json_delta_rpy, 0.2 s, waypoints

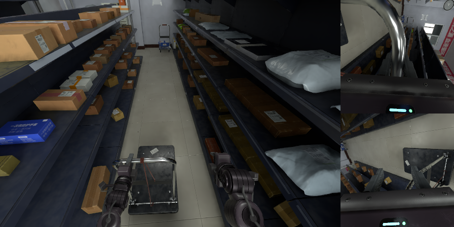R 451 -189 872, 70 0 -71, -71 0 -70, 60. L 516 195 797, 98 -1 -20, 20 1 98, 23. Base. Head 0 40. Camera 136 0 1416, 76 0 -65, 0 -100 0

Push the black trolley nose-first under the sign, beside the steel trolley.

{"right": {"position": {"x": -0.4, "y": -0.4, "z": 0.1}, "rotation": {"roll": 0.0, "pitch": -0.4, "yaw": -0.1}}, "left": {"position": {"x": -0.1, "y": -1.9, "z": -0.3}, "rotation": {"roll": 0.5, "pitch": -0.5, "yaw": -0.4}, "grip": 0.00}, "base": {"forward": 109.5, "left": -2.8, "turn_left": 0.2}, "head": {"pan": 0.0, "tilt": -0.4}}
